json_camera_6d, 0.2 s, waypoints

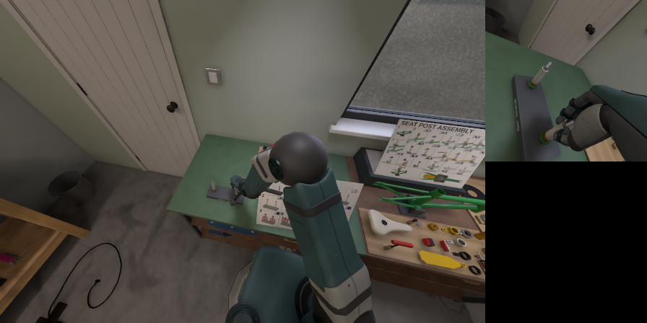R -31 148 846, -2 57 82, -46 -73 51, 8, tips 15 36 124, 24 58 125, 7 60 125. Base. Head 25 52. Camera 858, 0 -62 -79
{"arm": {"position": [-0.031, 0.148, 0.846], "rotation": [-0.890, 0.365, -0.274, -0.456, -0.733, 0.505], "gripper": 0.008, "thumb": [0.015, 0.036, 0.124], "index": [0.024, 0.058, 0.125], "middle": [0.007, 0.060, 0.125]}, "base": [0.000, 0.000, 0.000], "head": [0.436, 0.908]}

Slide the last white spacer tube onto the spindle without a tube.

{"arm": {"position": [-0.031, 0.148, 0.846], "rotation": [-0.890, 0.365, -0.273, -0.455, -0.733, 0.506], "gripper": 0.000, "thumb": [0.016, 0.038, 0.124], "index": [0.024, 0.057, 0.125], "middle": [0.007, 0.059, 0.125]}, "base": [0.000, 0.000, 0.000], "head": [0.435, 0.908]}
